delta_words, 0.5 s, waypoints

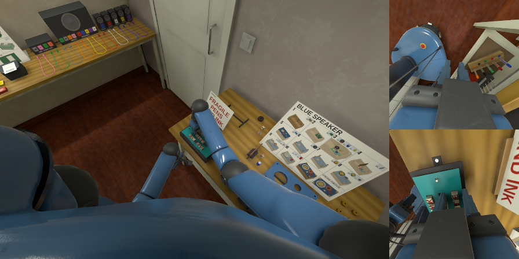R 22 763 447, -1 100 6, 76 -3 65, 40. L -108 889 282, 0 100 0, 51 0 86, 20. Base. Camera 1587, 0 86 51, 100 0 0

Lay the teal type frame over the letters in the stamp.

R right 0 open 15 L right 0 B500500500
